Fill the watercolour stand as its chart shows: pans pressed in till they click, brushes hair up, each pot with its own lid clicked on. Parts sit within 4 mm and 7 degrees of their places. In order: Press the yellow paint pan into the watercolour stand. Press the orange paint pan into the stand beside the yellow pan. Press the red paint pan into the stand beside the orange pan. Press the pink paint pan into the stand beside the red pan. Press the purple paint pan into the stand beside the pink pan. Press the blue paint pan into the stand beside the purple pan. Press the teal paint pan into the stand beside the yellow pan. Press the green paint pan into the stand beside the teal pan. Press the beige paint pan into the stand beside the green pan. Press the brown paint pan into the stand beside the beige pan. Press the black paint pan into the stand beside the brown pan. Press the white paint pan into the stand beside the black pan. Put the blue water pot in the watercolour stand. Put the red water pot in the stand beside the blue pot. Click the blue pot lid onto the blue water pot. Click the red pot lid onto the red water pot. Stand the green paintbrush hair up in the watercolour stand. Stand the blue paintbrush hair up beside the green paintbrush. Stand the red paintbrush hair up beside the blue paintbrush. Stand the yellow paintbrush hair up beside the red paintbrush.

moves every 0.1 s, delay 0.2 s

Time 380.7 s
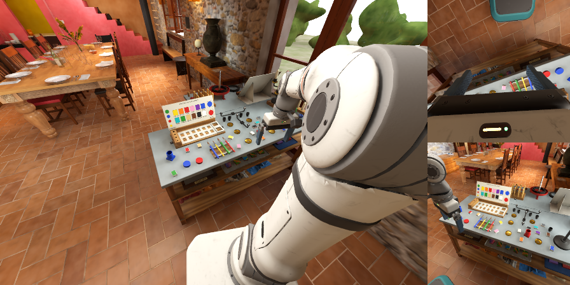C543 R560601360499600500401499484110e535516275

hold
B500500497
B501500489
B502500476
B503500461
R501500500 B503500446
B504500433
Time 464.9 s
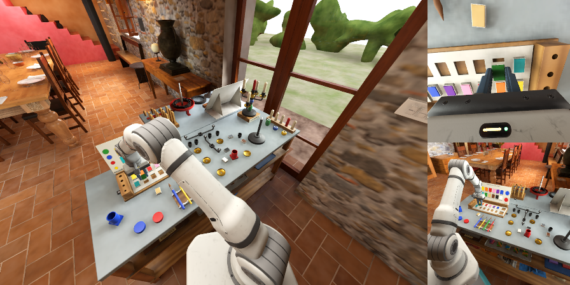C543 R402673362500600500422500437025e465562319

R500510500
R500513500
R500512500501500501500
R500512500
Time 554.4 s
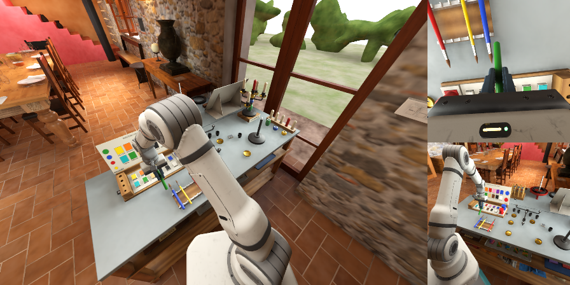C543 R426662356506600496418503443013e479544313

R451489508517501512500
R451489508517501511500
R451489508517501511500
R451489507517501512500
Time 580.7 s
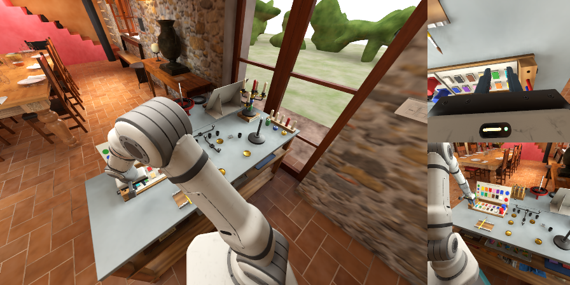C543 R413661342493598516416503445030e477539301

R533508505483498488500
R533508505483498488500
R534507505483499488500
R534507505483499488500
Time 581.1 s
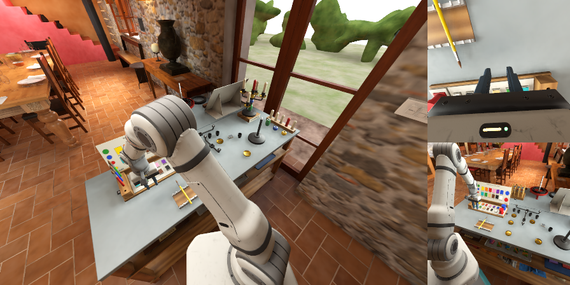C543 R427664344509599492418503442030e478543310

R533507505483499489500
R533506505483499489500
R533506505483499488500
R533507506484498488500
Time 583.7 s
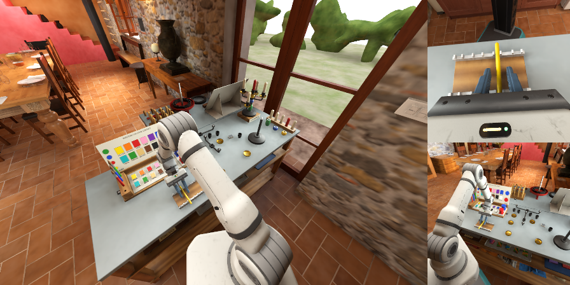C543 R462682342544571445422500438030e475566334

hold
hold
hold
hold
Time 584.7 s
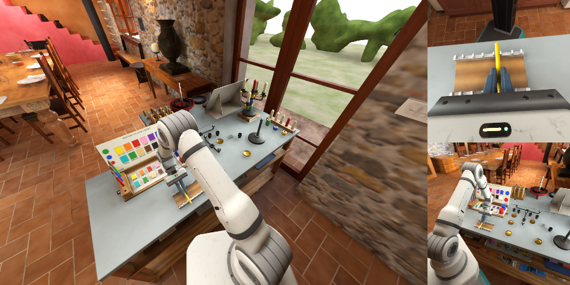C543 R461679342542574448422500438007e476561332

R478471502516501512500
R474474501516502512500
R469479501516502511500
R466483501517501511500
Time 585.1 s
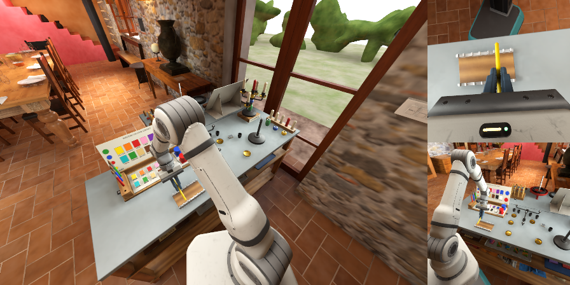C543 R453667343528589465420502440007e482546320

R463486501517501512500
R462488500517501512500
R461490500517502512500
R460491500517502512500
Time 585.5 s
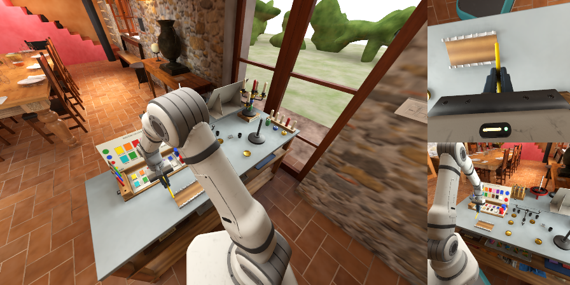C543 R438661343513598487419503442007e484538309

R460492501517501512500
R460493502517501512500
R460493501517501512500
R460492500517501512500
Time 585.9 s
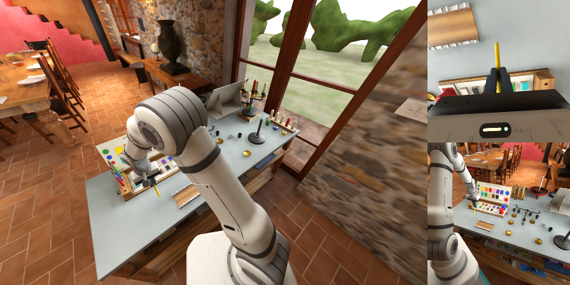C543 R422658343496599511417503444007e483536302

R460491500517501512500
R461491500516502512500
R461491500516502512500
R461491500517502511500
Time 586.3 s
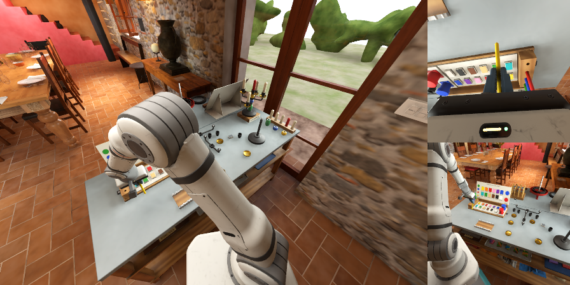C543 R406654343480592534415502447007e479536296

R460493500517501512500
R461495500517501512500
R472500500513501509500
R483503501509501506500
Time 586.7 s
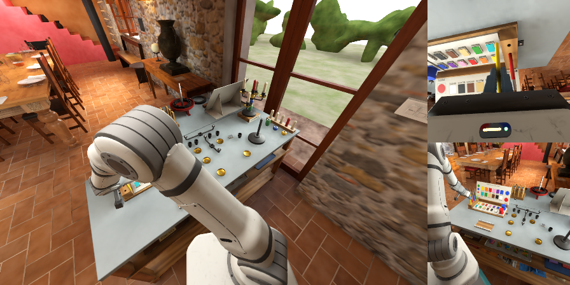C543 R390652343468577554414500449007e472540291

R493503502504500504500
hold
hold
hold
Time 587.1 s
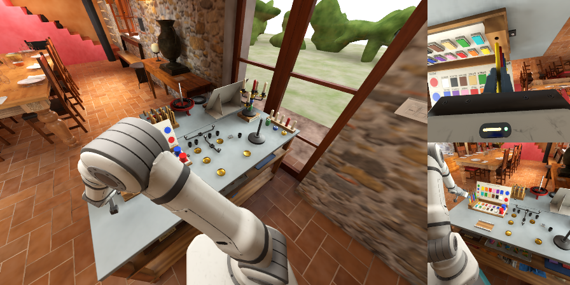C543 R386653343463571560414499449007e468543290

R500503500
R500506500
R500509500
R500509500
R500509500
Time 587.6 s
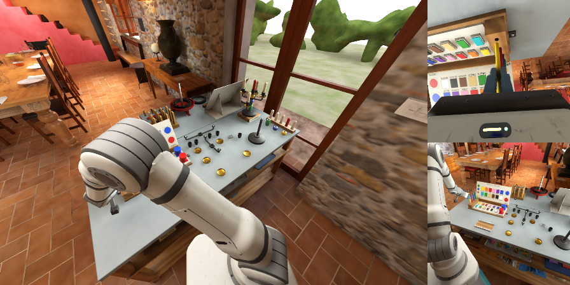C543 R386655343463571560414499449007e467544290

R500508499
hold
R500501500
hold
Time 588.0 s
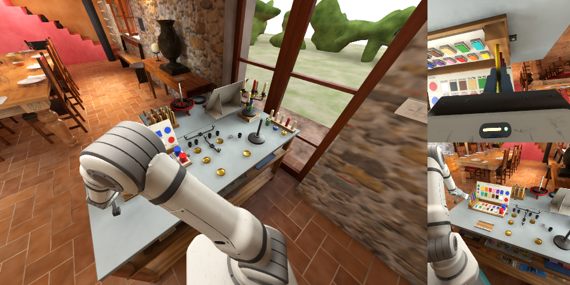C543 R386658343463571561414499449007e465546291

hold
R500508500
R500516500
R500519500
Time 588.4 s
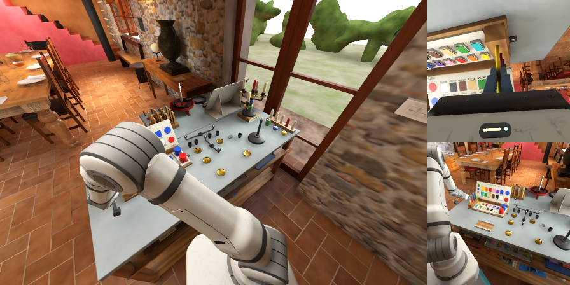C543 R385658343463571560414499449007e465546291

R500516500
R500511499
R500508500
hold
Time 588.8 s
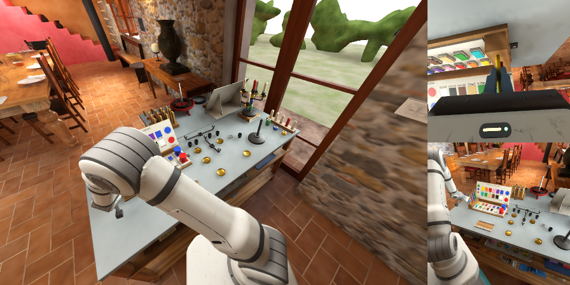C543 R385666343464571561414499449007e461550292

hold
hold
R500501500500500500520
hold
hold
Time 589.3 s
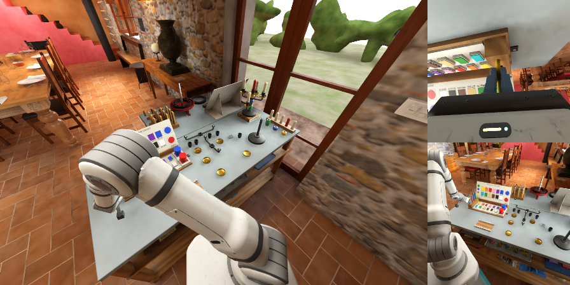C543 R385667343463571561414499449007e461551292

hold
hold
hold
hold
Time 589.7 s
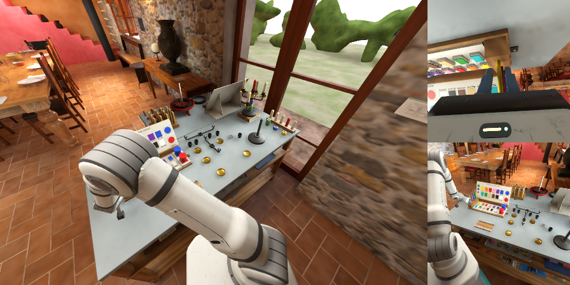C543 R385667343463571560414499449027e461551292

hold
R505491492
R510481484
R515470475
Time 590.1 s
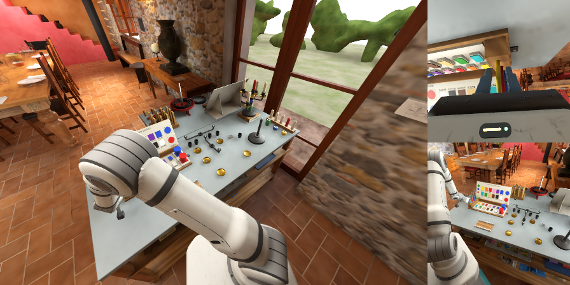C543 R386666342463571560414499449027e462550291

R517466471500500500540
R518464469500500500540
R519463468501501500540
R519464468500501500533
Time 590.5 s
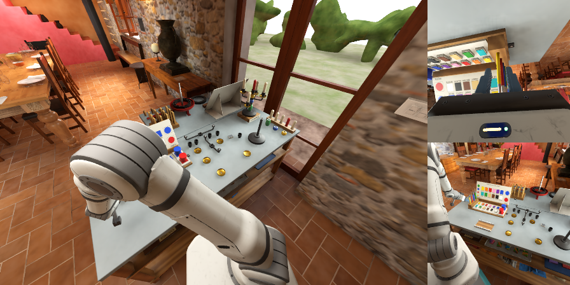C543 R393653331463570560414499449037e472539284

R518465469500500499500
R514473477
R509482485
R504492493
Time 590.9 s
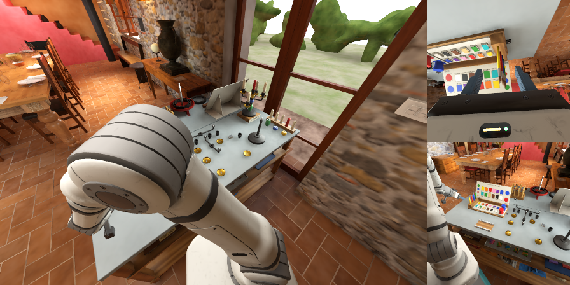C543 R400639319463570561414499449070e484529276

hold
hold
hold
hold
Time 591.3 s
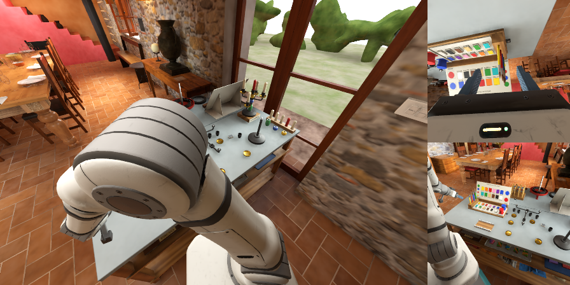C543 R401637317464571561414500449070e487528275

hold
hold
hold
hold
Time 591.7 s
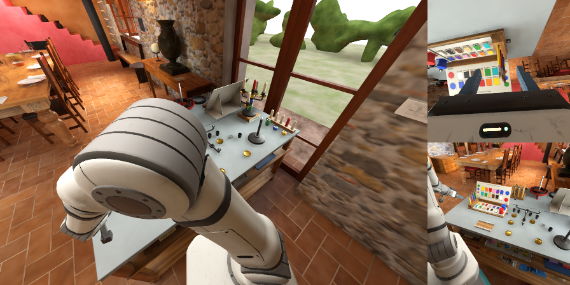C543 R401637317464571561414500449070e486528275

hold
hold
hold
hold
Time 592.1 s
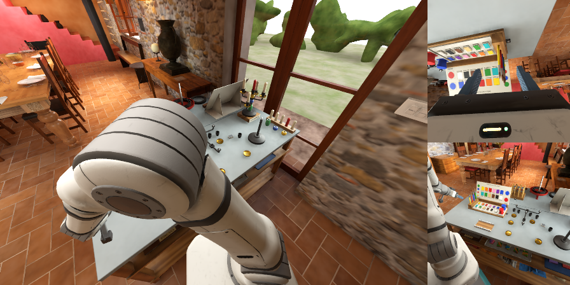C543 R401637317464571561414500449070e486528275

done
